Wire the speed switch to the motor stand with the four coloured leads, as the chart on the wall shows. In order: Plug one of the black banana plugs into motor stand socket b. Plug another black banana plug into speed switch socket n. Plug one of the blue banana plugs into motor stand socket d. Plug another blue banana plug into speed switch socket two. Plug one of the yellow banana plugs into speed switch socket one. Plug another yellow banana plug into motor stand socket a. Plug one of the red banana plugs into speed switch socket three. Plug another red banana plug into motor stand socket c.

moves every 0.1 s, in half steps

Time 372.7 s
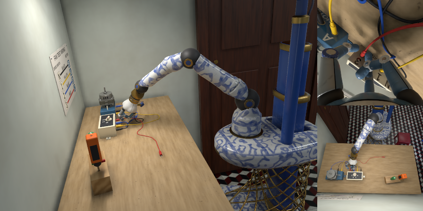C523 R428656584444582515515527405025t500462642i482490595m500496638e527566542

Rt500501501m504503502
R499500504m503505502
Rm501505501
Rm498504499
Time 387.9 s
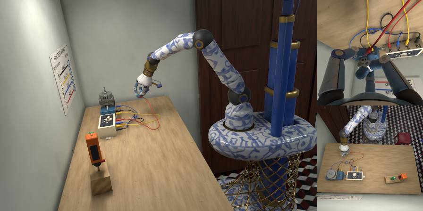C523 R453631606455589510442479421011t500481639i482490595m501501641e542549552

R467534553532450502500
R464540553532450502500
R460548552533450500500
R457554553533450500500
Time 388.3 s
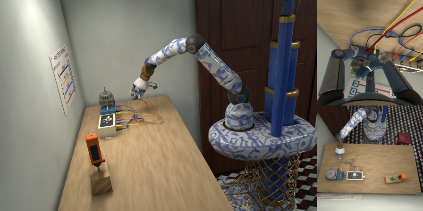C523 R446640617451587512475499403011t500481639i482490595m501501641e534555562

R452560549533450500500
R446566544533454500500e456554547
R440564535529462502500e455560539
R439556524523472503500e463558535
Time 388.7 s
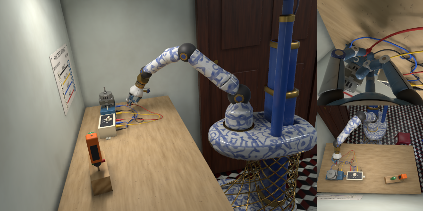C523 R434653627448584514508521403011t500481639i482490595m500501641e525567572

R447538513513482503500e474548528
R458522503506492502500e478536516
R475510496503498502500
hold
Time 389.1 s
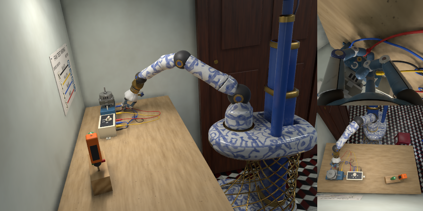C523 R426659628446583515517527405011t500481639i482490595m500501641e520575576

hold
hold
R491494498500500497500
R484488498500502493500
